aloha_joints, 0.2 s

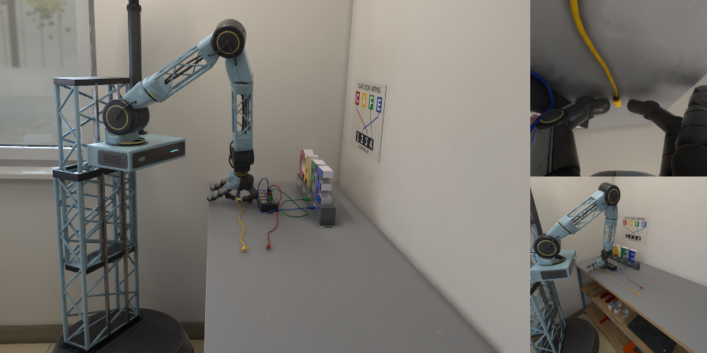R joints -10 49 22 132 75 19 110, 365 358 16, -30 48 -82, -92 -38 11, 26, tips 0 -25 158, 30 123 159, 0 24 160, -30 122 160. Torso joints 630. Base. Camera 1334 -1477 630, -41 88 -24, 90 43 4
[-0.175, 0.857, 0.377, 2.306, 1.316, 0.328, 1.911, 0.17, 0.000, -0.025, 0.158, 0.030, 0.123, 0.159, 0.000, 0.024, 0.160, -0.030, 0.122, 0.160, 0.630, 0.000, 0.000, 0.000]

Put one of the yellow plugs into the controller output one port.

[-0.157, 0.884, 0.403, 2.304, 1.365, 0.292, 1.854, 0.17, 0.000, -0.025, 0.158, 0.030, 0.127, 0.154, 0.000, 0.024, 0.160, -0.030, 0.126, 0.156, 0.630, 0.000, 0.000, 0.000]
